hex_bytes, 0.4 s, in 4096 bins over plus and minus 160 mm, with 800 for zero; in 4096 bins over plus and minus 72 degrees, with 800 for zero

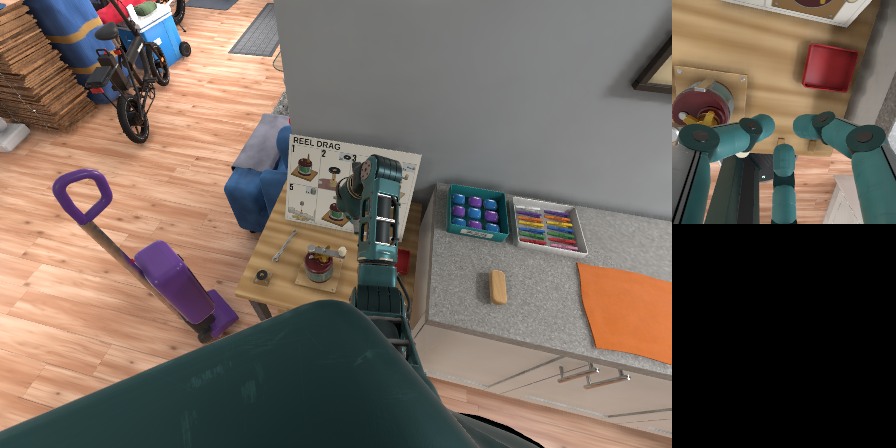R 64 665 487, 15 99 6, 82 -9 -56, 19, tips 0 -18 153, 15 9 152, -15 9 152. Base. Head 66 54. Camera 897, 0 81 59, 100 0 0

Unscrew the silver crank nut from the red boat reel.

5285AD7EE860759840DEF800800800800800800800800800800800800800800
